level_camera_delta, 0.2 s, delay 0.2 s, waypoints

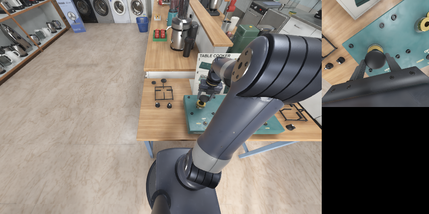R 268 510 428, 0 100 0, 97 0 -26, 59. Base. Head 0 55. Camera 656, 0 82 57, 100 0 0

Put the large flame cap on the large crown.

R500516500500500500490 B500500500 E502495
